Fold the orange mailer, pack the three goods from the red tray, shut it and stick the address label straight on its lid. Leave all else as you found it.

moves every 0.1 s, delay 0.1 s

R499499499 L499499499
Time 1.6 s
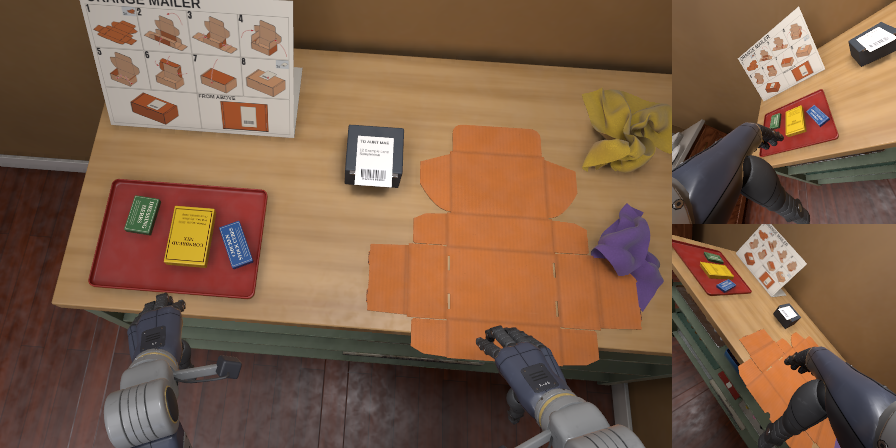C570 R561709263500600500472500596096t515488623i521606624m504606625r487607622l472604602e590713189 L439714279500600500528500404096t515512623i521394624m504394625r487393622l472396602e461718202

B502498496
B507494487
L501500499 B513488475
B519482463
B525476452
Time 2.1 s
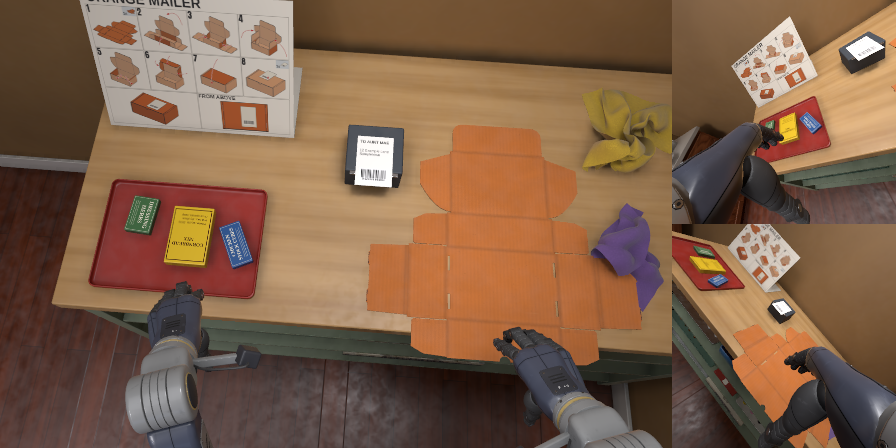C570 R570709263500600500477500597096t515488623i521606624m504606625r487607622l472604602e594713188 L449714285500600500523500403096t515512623i521394624m504394625r487393622l472396602e465718207

L501500500 B529471443
B532467436
R500499497 B534465430
B536463427
B537463426
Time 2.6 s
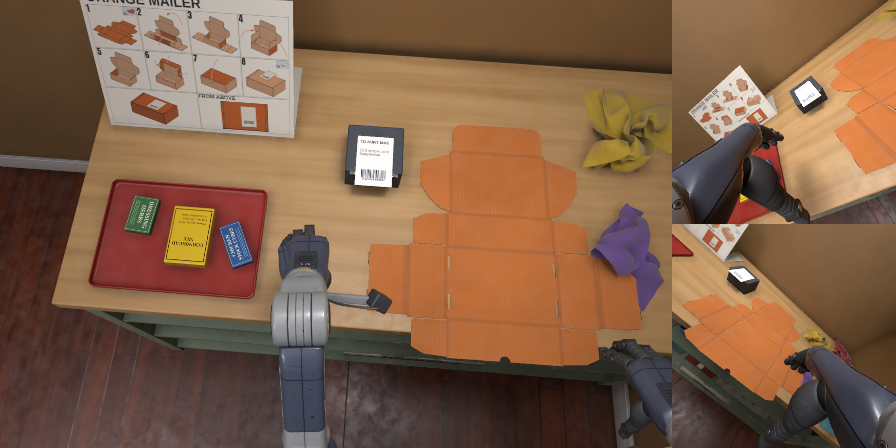C570 R610709257500600500501500600096t515488623i521606624m504606625r487607622l472604602e614713179 L498715308500600500499500400096t515512623i521394624m504394625r487393622l472396602e493718226

B536463427
B534465431
B531468437
B527472444
B523477453
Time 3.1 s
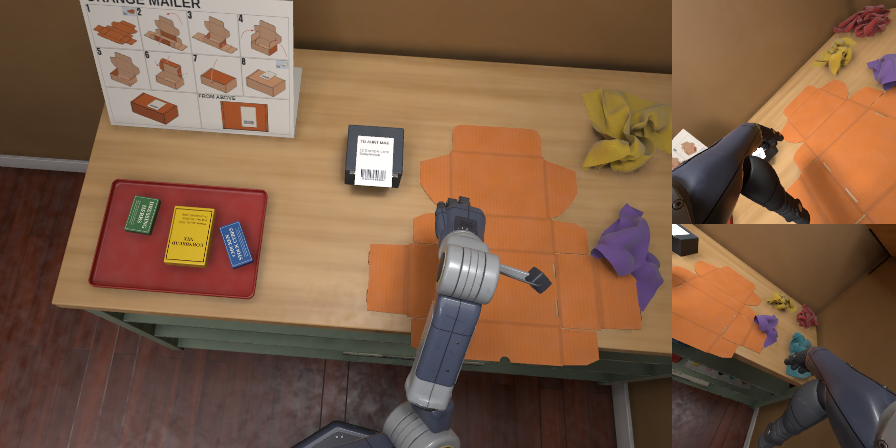C570 R651710240500600500528500596096t515488623i521606624m504606625r487607622l472604602e634713163 L556715318499600500472500404096t515512623i521394624m504394625r487393622l472396602e530718241

B518483464
B513489476
B506495489
hold
hold
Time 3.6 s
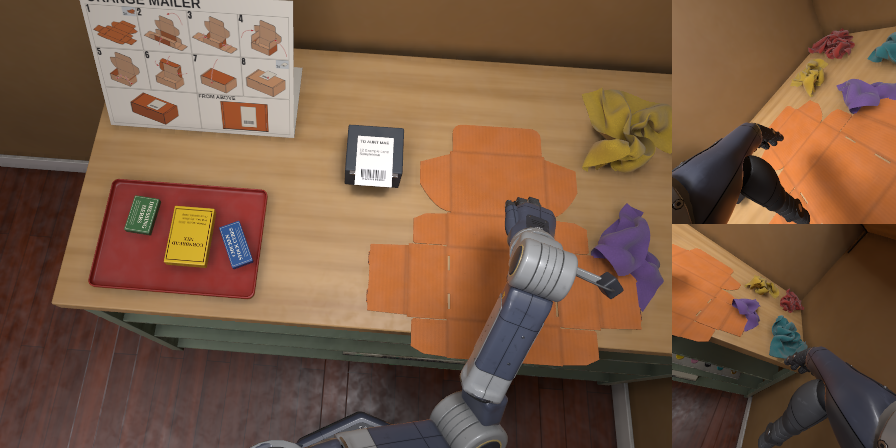C570 R665709230500600500537500593096t515488623i521606624m504606625r487607622l472604602e641713154 L578715318499600500463500407096t515512623i521394624m504394625r487393622l472396602e548718244

hold
hold
hold
hold
hold
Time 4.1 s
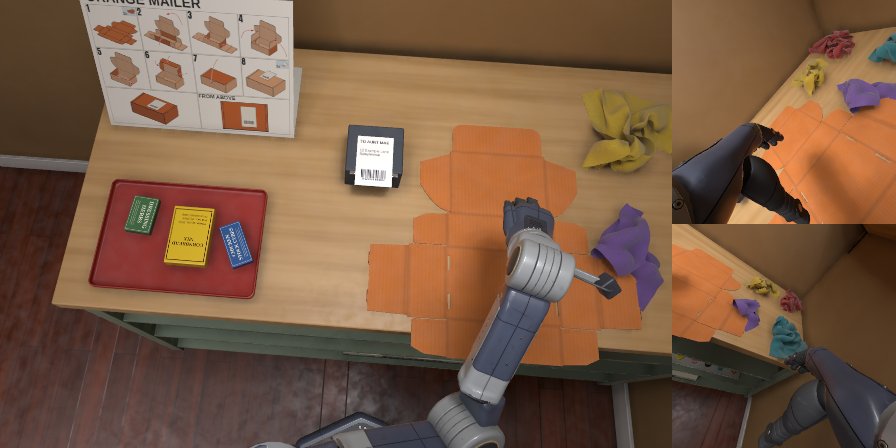C570 R664709230500600500537500593096t515488623i521606624m504606625r487607622l472604602e641713154 L578715318500600500463500407096t515512623i521394624m504394625r487393622l472396602e548718244

hold
hold
R492507509503493501500t500501501i500499501m500498500r500498500l500499501 L492506495502504498500t500499500i500501500m500502500r500502500l500501501
R486514519506486502500t500510501i500490501m500490500r500490500l500493504 L486513491504508496500t500490501i500510501m500510500r500510500l500507504
R484516523507483502500t500512501i500487501m500488500r500488500l500492504 L483515490505510495500t500488501i500513501m500512500r500512500l500508504
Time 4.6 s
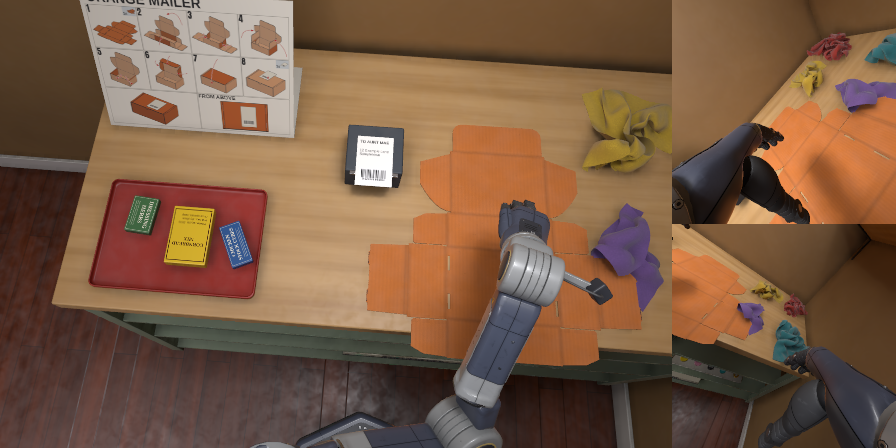C570 R662712233498600503530498595096t515489623i521604625m504605625r488605622l472603603e641715155 L575716316502600502459503409096t515511623i521396625m504395625r488395622l472397603e547720243

R484516523507483502500t500515501i500487500m500488500r500488500l501492504 L482514490505510495500t500486501i500513501m500512500r500512500l501508504
R484516523507484503500t500513500i500488500m500488500r500488500l501492503 L483514490504510495500t500487500i500512500m500512500r500512500l501508503
R484516522507484503500t500512500i500488500m500488500r500488500l500492503 L483514490504509495500t500488500i500511500m500512500r500512500l500508503
R484517522507484502500t500505500i500495500m500494500r500495500l500491502e497516514 L483514490504509495500t500497500i500500499m500501500r500506500l500507502
R484517522507483502500t500504500i500496500m500495500r500495500l500493501 L483514490504510495500t500487500i500505500m500503500r500505500l500508501
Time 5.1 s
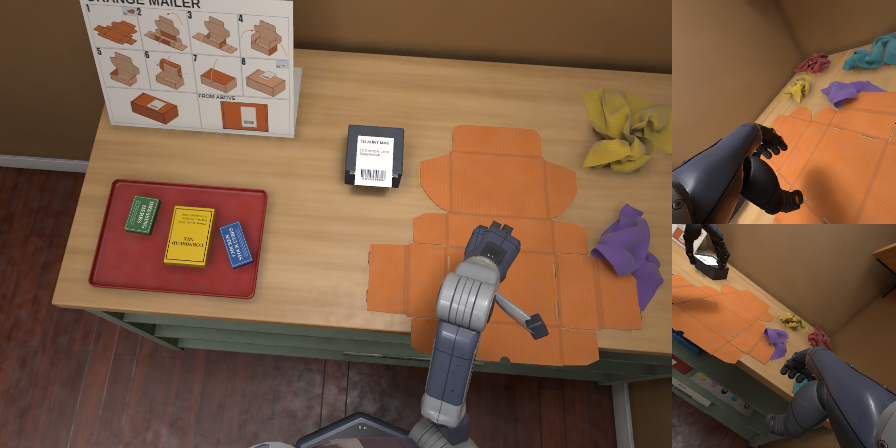C570 R654721247491599514499485599058t515510624i521582625m504584625r488584622l472589609e640727163 L567725311513599510444515419059t515490624i521417626m504415625r488415622l472410609e542734237

R484516522507483502500t500503500m500499500l500495500 L483515490504510496500t500499500i500501500m500501500r500503500
R484516523507484502500t500511499i500494499m500497499 L483515490504509496500t500488499i500509500m500506500
R485516523507484502500t500502500i500498500m500499500 L483515490505509495500t500502500i500502500m500503500
R485516522507484503500t500498500i500501500m500498500 L483515490505510495500t500494500i500504500m500502500
R484516522507484503500 L483514490504510495500t500505500i500498500m500501500e485516492
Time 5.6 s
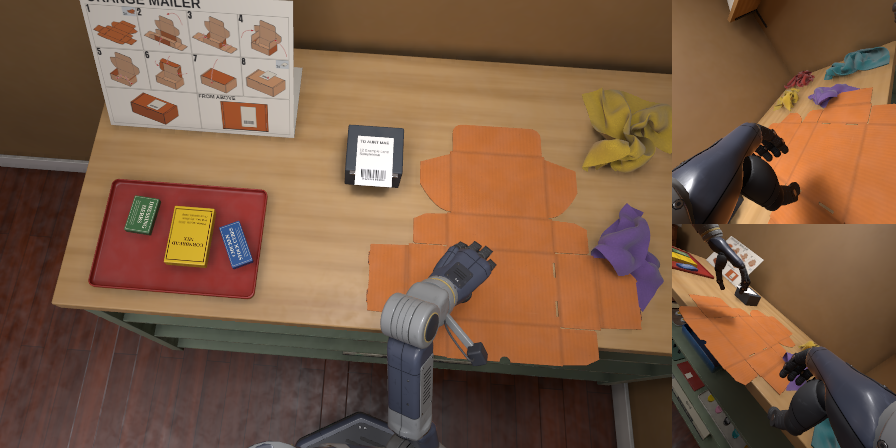C570 R645730260480595523468472591048t515517624i521578625m504581625r488581622l472583609e638736172 L559733306524596516432528433048t515483624i521421625m504419625r488419622l473417610e534746232

R484516523507484502500 L484514490504510495500
R485517523506484502500 L484515490504510495500
R485517523506483502500 L483515491504509495500
R484516523507483502500 L483515491504509495500
R484516523507484502500e500500523 L483515490504510495500
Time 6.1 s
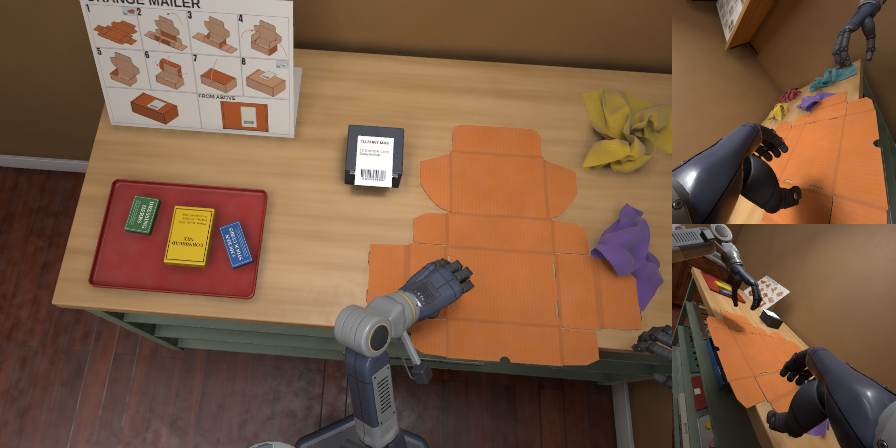C570 R637740274468591526443459572051t515513624i521580625m504580625r488581622l472583609e637740184 L550741301536591518424540449052t515486624i521420625m504419625r488419622l473417610e523756228

R485516523507484502500e501497524 L483515490504510495500
R485516523507484502500 L484515490504510495500
R485516523507484503500 L484515490505510495500
R486515521506485502500 L484513491504509496500e478510492
R490509513504491501500 L490508495502505497500e490504496
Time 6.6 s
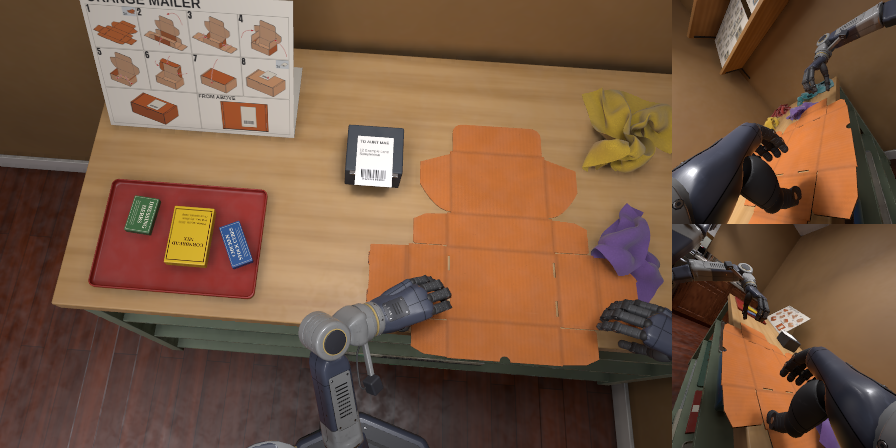C570 R628749287455585525427448545051t515513624i521580625m504580625r488581622l472583609e636739200 L542750296548586518420551468052t515486624i521420625m504419625r488419622l473417610e508765223

hold
hold
L499499498
hold
hold
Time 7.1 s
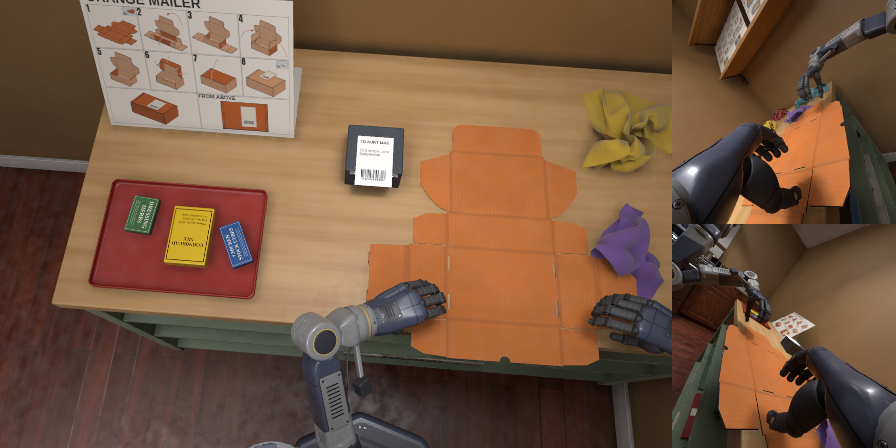C570 R627751289453585525425447540051t515513624i521580625m504580625r488581622l472583609e636738204 L541751295550585518420553471052t515486624i521420625m504419625r488419622l473417610e505766222

R498499500 L498500500
L498500499
R498498499
hold
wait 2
R499510499 L499510498
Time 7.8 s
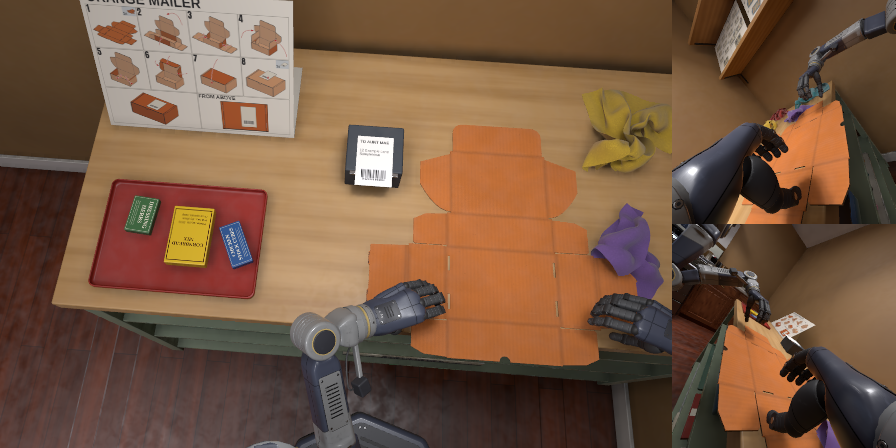C570 R626751289453585525425447540051t515513624i521580625m504580625r488581622l472583609e636738204 L540751295550585518420553471052t515486624i521420625m504419625r488419622l473417610e505766222

R500520499 L499520498
R499520499 L500520499
R498515499 L500515499
R498511499 L500512499
R498509499 L500509499
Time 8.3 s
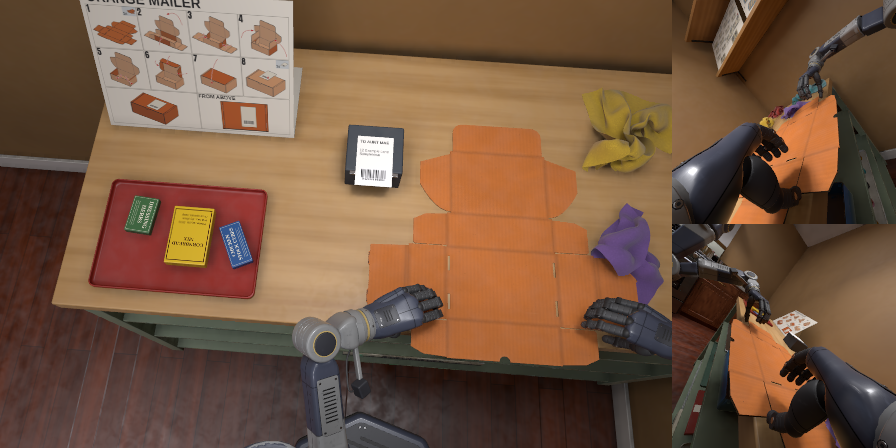C570 R626759289453585525425447540051t515513624i521580625m504580625r488581622l472583609e634741204 L541759295550585518420553471052t515486624i521420625m504419625r488419622l473417610e500768216

R498505500 L499505499
L499503499
Lt500503501
Lt501504501
R497502500t500497501
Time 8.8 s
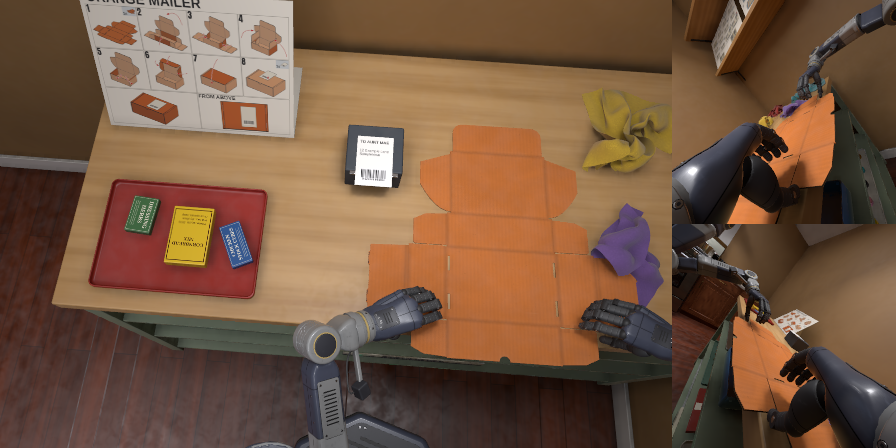C570 R626761289453585525425447540049t515515624i521580625m504580625r488581622l472583609e634741204 L541761295550585518420553471049t514484624i521420625m504419625r488419622l473417610e501767214

R494502500t500496501 L504502500t501505500
R491501500 L507501500t501506500
R489501500t500496500 L509500500
R489499500t501496500e499502497 L509499500t502505500
R493496500 L505495500
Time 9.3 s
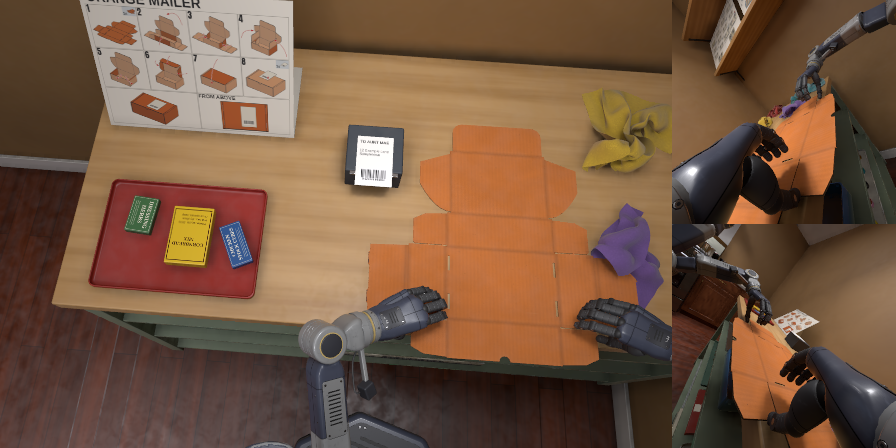C570 R624760289454585525425447540054t512511624i521580625m504580625r488581622l472583609e633742204 L544760294549585518420552471055t513489624i521420625m504419625r488419622l473417610e501767215

R496491500t504501500 L502491500t504499501
R496485500t504504500 L502485499t504496501
R494480499t504506500 L503481498t504494501
R491479499t504508500 L506480498t504492500
R488480500t504509500 L510481498t504490500
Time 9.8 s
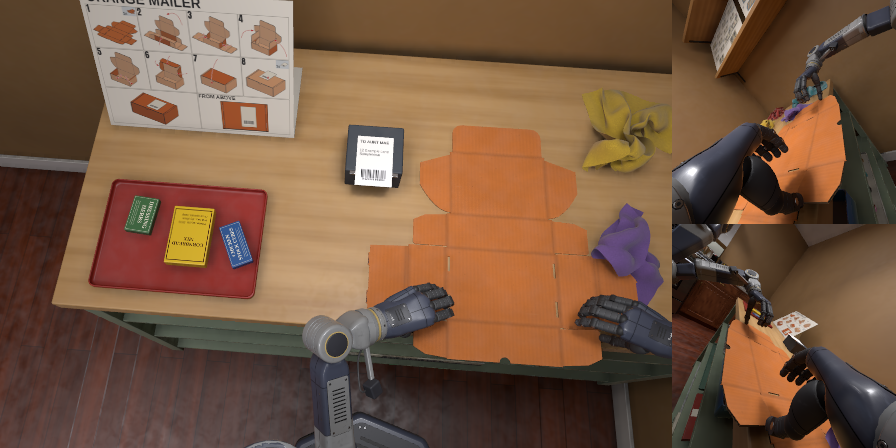C570 R622753289454585525425447540058t513507624i521580625m504580625r488581622l472583609e634741203 L545754295549585518420552471060t514494625i521420625m504419625r488419622l473417610e502767218

R485482501t505511500 L513482498t504488500
R482484501t505512500 L516483498t505486500
R479487501t505512500e500501499 L519486498t505485500
R481491501t505511500 L518490499t506485499
R499498501t504507500 L501498501t505488499
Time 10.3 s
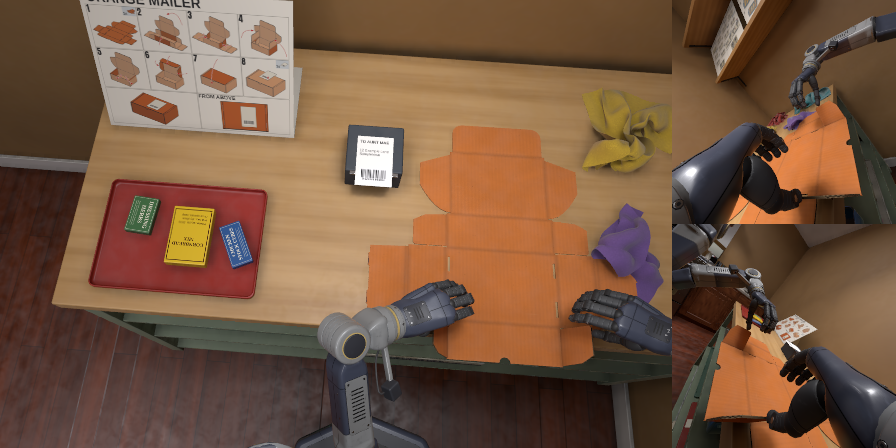C570 R614744289454585525425448540049t516516624i521580625m504580625r488581622l472583609e634740203 L553744293549585518420552471051t515486624i521420625m504419625r488419622l473417610e512763222

R518503499t502503500 L480504503
R524512497t499497500 L472512502t498503501e484508499
R522521497t497494500 L474521500t497507501e476510492
R517525497t497494500 L481526499t497508501e472510487
R510525498 L487526500t498505500e475507486
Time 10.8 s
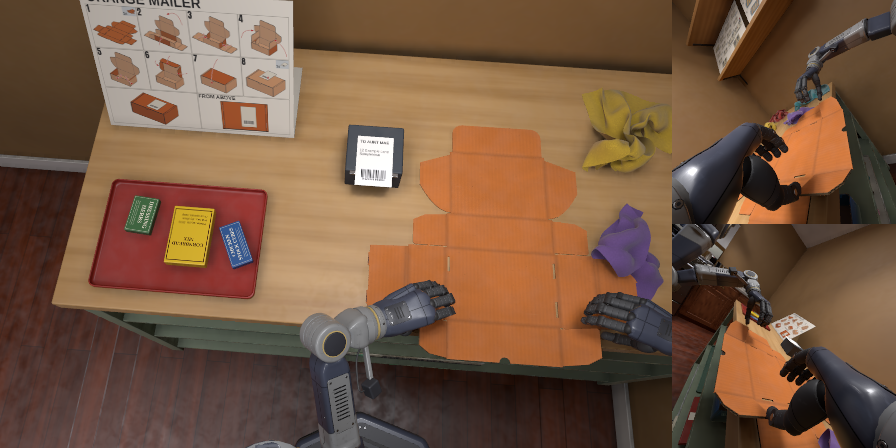C570 R624751289453585525426447540049t517516624i521580625m504580625r488581622l472583609e635739204 L544751295550585518420553471049t517483625i521420625m504419625r488419622l473417610e506766221

R502523499t499498500 L495523500
R494518500 L504518500
R485508501 L513508498
R478498501 L520499497
R478489501 L520490497
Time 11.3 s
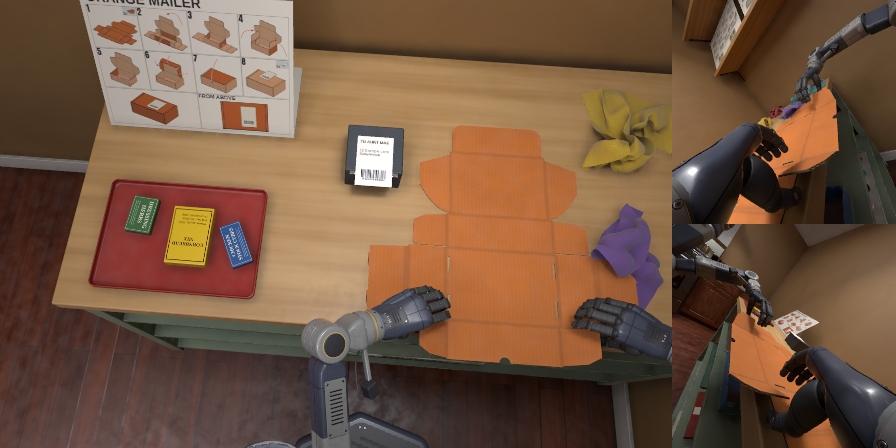C570 R621760289453585525425447540051t516513624i521580625m504580625r488581622l472583609e633743203 L546760294550585518420553471052t515487625i521420625m504419625r488419622l473417610e500767215

R480484500 L516484498
R481482501e501499498 L516483499
R480484501 L518485498
R479488501 L520488497
R476492501 L521492497
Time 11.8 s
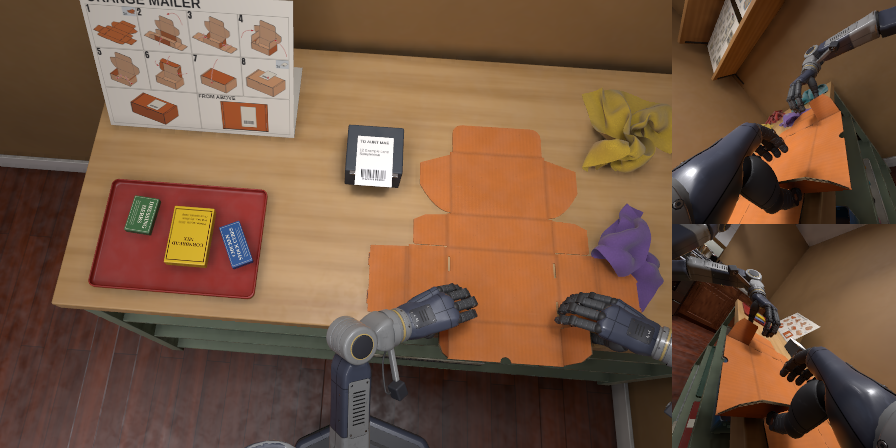C570 R611752290453585525425447540053t515512624i521580625m504580625r488581622l472583609e631744202 L557752294550585518420553471054t515488624i521420625m504419625r488419622l473417610e507765217

R475498501t500502500 L522498498t501498500
R475503501 L522503498
R476508501t500503500 L521508497t501497500e503498493
R479512500501500501500 L518513497501500498500e497500491
R485515499503500505500t501503500 L513516497503500494500t501497500e481506489
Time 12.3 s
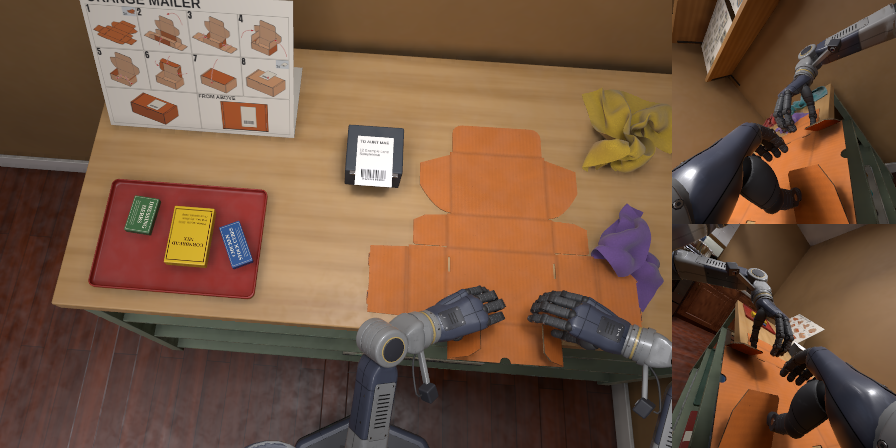C570 R598754291453585525425447540053t514512624i521580625m504580625r488581622l472583609e627749201 L569754293550585518420553471053t515488624i521420625m504419625r488419622l473417610e511763215

R491517499505500509500 L507516498504500491500
R495511499 L501510499502500493500
R498501499t502500501 L499502500
R501487501499499499500 L498487501499500502500t501503500
R507472501498499497500t503497501e517484506 L493472502499500504500t501503500
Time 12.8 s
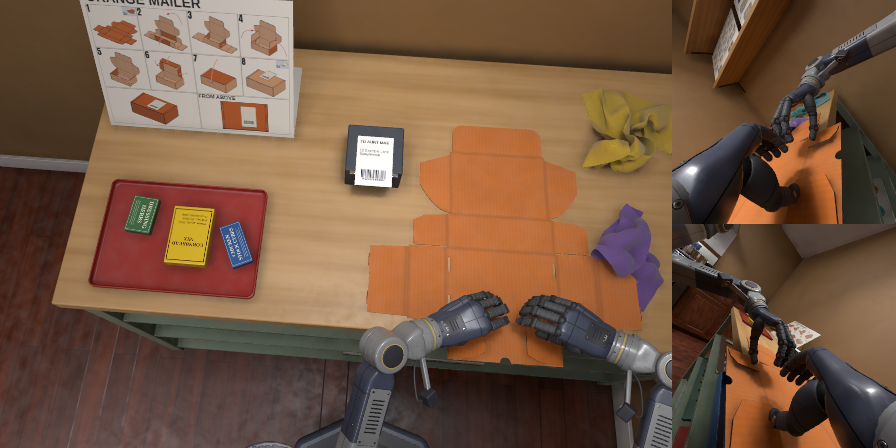C570 R595757291446579529430439537049t514516624i521580625m504580625r488581622l472583609e622754199 L572758292557580520425560473049t515483624i521420625m504419625r488419622l473417610e502766211

R517465499498500495500e523478506 L480465502499499504500t501503500
R524467497498501496500t500498500e521477507 L469467502498500504500t500502500
R526471497498500497500t499499499e518477507 L465472506498500504500
R526477498498500497500 L465478513499500503500t499500500
R519489499 L469489526499499502500
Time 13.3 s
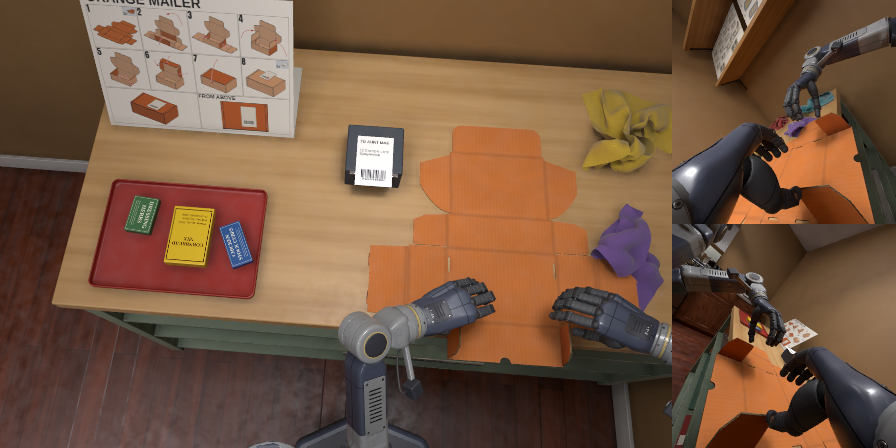C570 R607741290452584525426446539051t516513624i521580625m504580625r488581622l472583609e632743203 L559741295551584518421554471052t516487624i521420625m504419625r488419622l473417610e516760221

R511498499 L475498537e517487540
R507502499 L478502542500498500500e513486540
R506504499 L479504544e507487538
R504507499 L482507544500497500500e502489535
R502510499 L485510544500496500500e499491529
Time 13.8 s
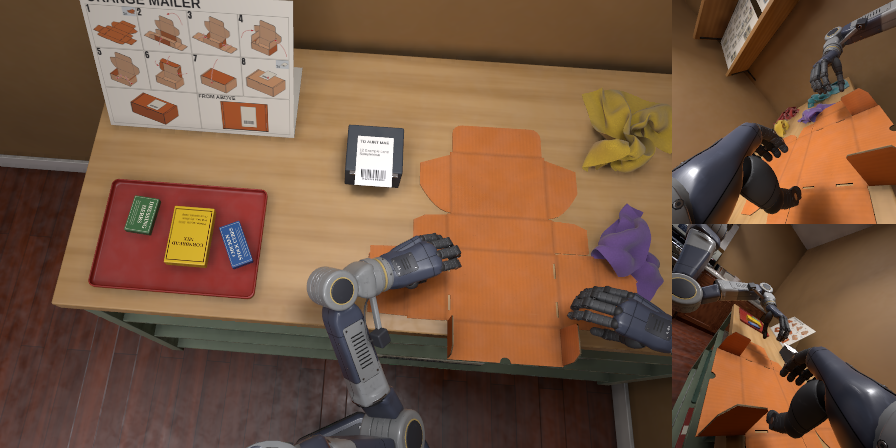C570 R613741290453585525426447540052t515513624i521580625m504580625r488581622l472583609e635740203 L546741317549585519421553468052t515487624i521420625m504419625r488419622l473417610e524753242

R500514499 L491514543501494500500e498493521
R499518499 L496518543501492500500e498495515
R498521499 L500521542501491500500e498496512
R497521499 L501521539501491500500e498496510
R497513499 L501513523
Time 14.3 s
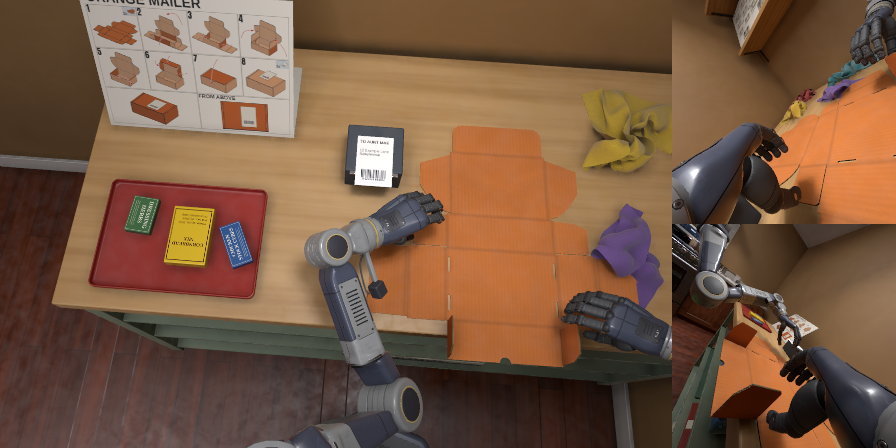C570 R613751290453585525425447540052t515513624i521580625m504580625r488581622l472583609e633743202 L543751341546585525425552459052t515487624i521420625m504419625r488419622l473417610e523749254

hold
L499499499
L499499499500499500500
hold
R498501499 L499502499
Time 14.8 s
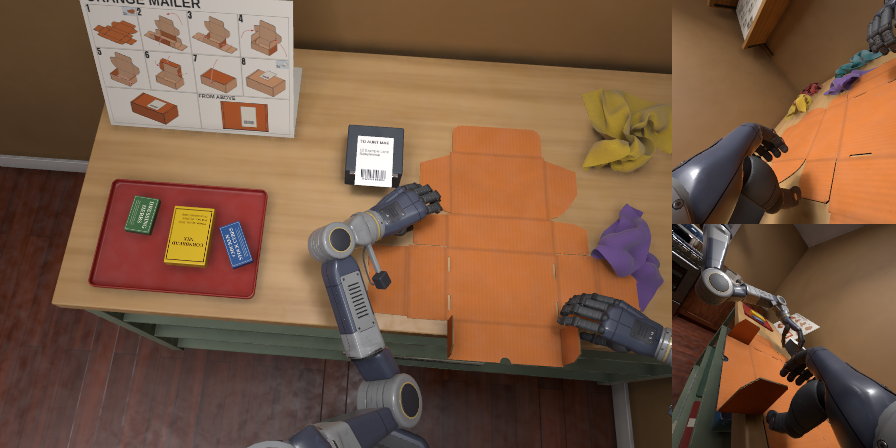C570 R613753290453585525425447540052t515513624i521580625m504580625r488581622l472583609e632744202 L544753345545585527427552456052t515487624i521420625m504419625r488419622l473417610e523749256

R493507496 L498509496
R489513493 L498516494
R489514494 L500516495
R492512497 L502513497
R492507498 L502507501
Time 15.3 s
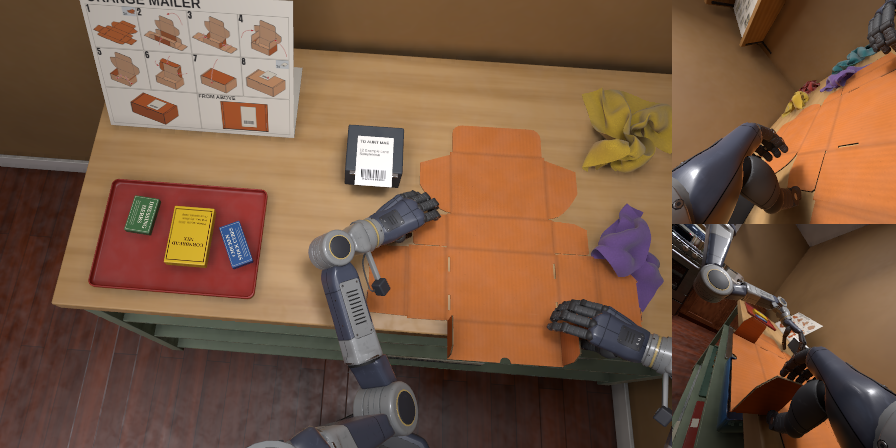C570 R609758288453585525425447540052t515513624i521580625m504580625r488581622l472583609e629748199 L544759344545585527427552456052t515487624i521420625m504419625r488419622l473417610e521752253

R491502499500501500500 L502502503500502500500
R488499499500503500500 L500500505500503500500
R486499498500505500500 L498500507500504499500
R485499497500505499500e493508490 L497500509500505499500
R484499498500505500500e493507490 L496500510500505500500
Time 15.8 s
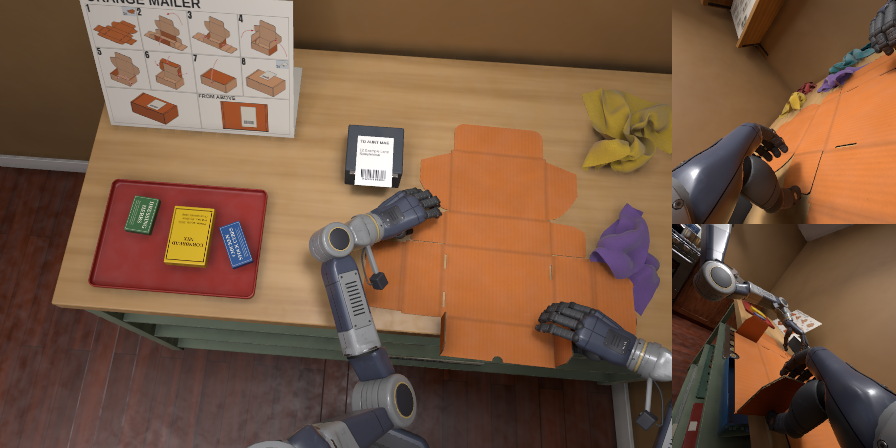C570 R604760287455585528428447544052t515513624i521580625m504580625r488581622l472583609e625752196 L544761346547585524425553460051t515486624i521420625m504419625r488419622l473417610e521751256

R484500498500505500500t500501501 L496500509500505500500t500502501
R486499498500505500500 L496500508500505500500
R491499499 L497500505501503500500
hold
Rt500501500 Lt499503500
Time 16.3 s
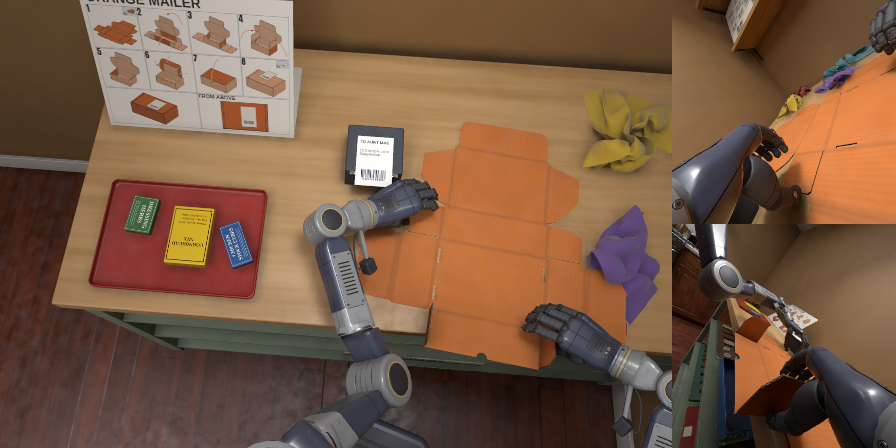C570 R598760287457585531431447549052t515513625i521580625m504580625r488581622l472583609e621756192 L543760351548585521422553466051t516486625i521420625m504419625r488419622l473417610e518747264

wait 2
Lt499503499
R503495499t500501499 L498495499
R511487499 L496485498
R518484502499503499500 L503481493500501500500t499500500
R521486508496508497500 L517486484500502500500t500498500e511498491
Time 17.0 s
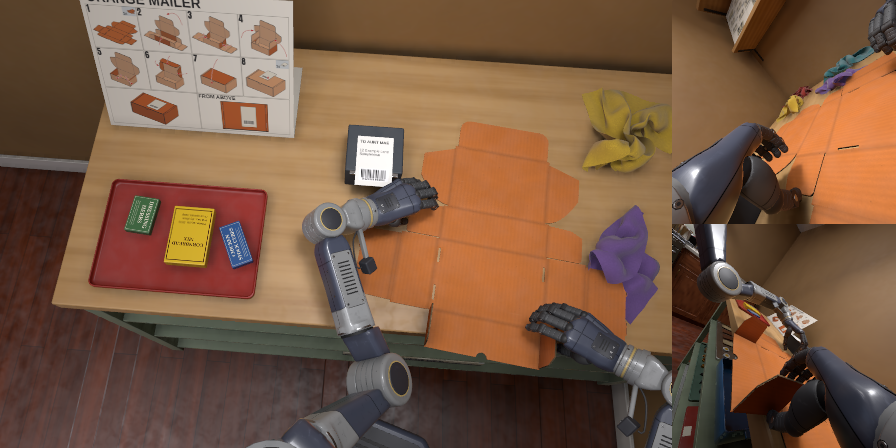C570 R600757287457585531431447549051t515514624i521580625m504580625r488581622l472583609e622755193 L542758350548585521422553466054t515489624i521420625m504419625r488419622l473417610e519747264

R522490512494512496500t500499500 L528492476500503499500e514502482
R523492515493513495500 L535496472500504499500e512505477
R522493517492514495500 L537498471500504500500e511505475
R522494517492515495500 L537499471500504500500
R522494517492515495500 L537499470500504500500
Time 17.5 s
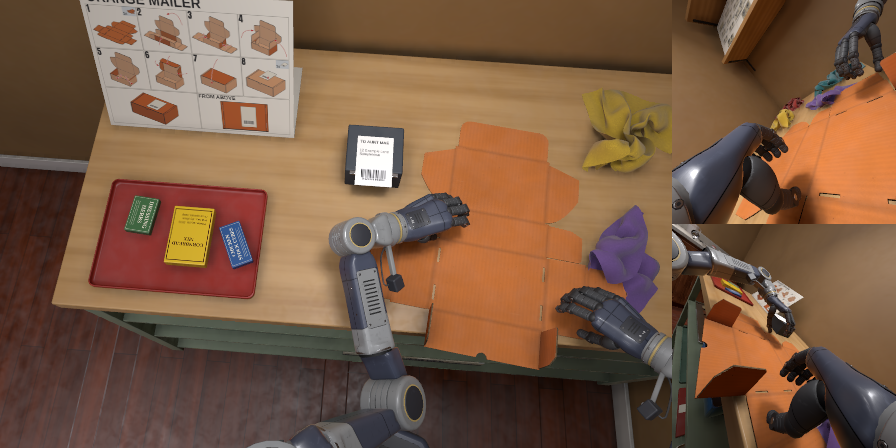C570 R614752294470591528440459569051t515513624i521580625m504580625r488581622l472583609e630747196 L558754338550585518420553471052t515487624i521420625m504419625r488419622l473417610e525748254

R522494517492515494500 L537498470500504500500
R523494517492515494500 L533502475500503500500e505503479
R523494517492515495500 L525509482e503503483
R522493517492515495500 L517513488e500504487
R522493517492514494500 L509514493
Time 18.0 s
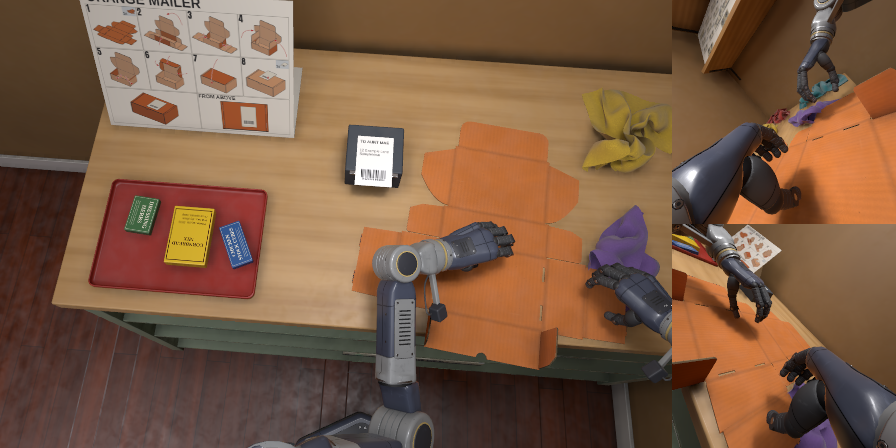C570 R628750303485597519460477589052t515513624i521580625m504580625r488581622l472583609e637737203 L577755324550585515418552475052t515487624i521420625m504419625r488419622l473417610e528751241

R522495517492514494500e509474517 L504512497
R523497518493513495500 L502510498
R524501517495510496500 L500507499
R525508517497507497500
R526513518 L500506500t501503501
